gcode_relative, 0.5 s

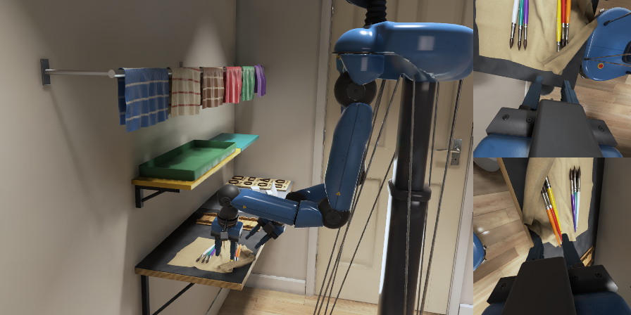R 400 -5 819, 67 -1 -75, 75 -1 67, 39. L 457 178 845, 10 -21 -97, -99 2 -11, 41. Base. Camera 106 1441 1468, 24 -95 -22, -97 -25 2

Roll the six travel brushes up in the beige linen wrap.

T1 G91 G1 X-23.4 Y-10.3 Z-8.8 A-0.1 B-3.0 C-0.1 S38.6
T2 G91 G1 X6.7 Y-16.8 Z-7.9 A2.1 B0.9 C0.5 S40.5
